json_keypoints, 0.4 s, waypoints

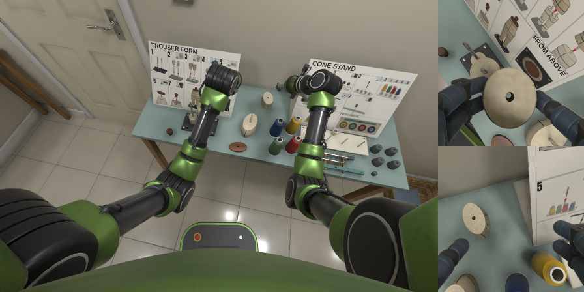R 688 -310 946, 48 -21 -85, -39 -92 0, 91, tips 0 -55 145, 12 54 147, -12 53 147. L 635 5 1000, 38 30 -87, 61 -79 0, 44, tips 0 30 145, 12 -31 146, -12 -31 146. Base. Camera 98 -1 1595, 46 0 -89, 1 -100 0
{"right": {"points": [629.8, -285.1, 1047.7, 709.6, -259.1, 945.4, 665.8, -361.4, 945.8], "thumb": [0.0, -54.9, 145.1], "index": [11.5, 53.6, 146.7], "middle": [-11.5, 53.3, 146.6]}, "left": {"points": [589.5, -31.0, 1104.6, 655.0, -20.2, 999.6, 615.7, 30.2, 999.7], "thumb": [0.0, 30.0, 144.8], "index": [11.5, -31.2, 146.4], "middle": [-11.5, -30.7, 146.2]}, "base": [0.0, 0.0, 0.000]}

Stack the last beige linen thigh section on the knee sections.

{"right": {"points": [629.7, -284.9, 1047.8, 709.6, -258.7, 945.6, 665.6, -361.4, 945.9], "thumb": [0.0, -55.1, 145.1], "index": [11.5, 54.0, 146.7], "middle": [-11.5, 53.7, 146.5]}, "left": {"points": [613.6, 53.9, 1136.9, 666.5, 87.0, 1031.5, 627.1, 116.0, 1032.2], "thumb": [0.0, 18.6, 142.2], "index": [11.5, -21.7, 144.4], "middle": [-11.5, -21.1, 144.2]}}
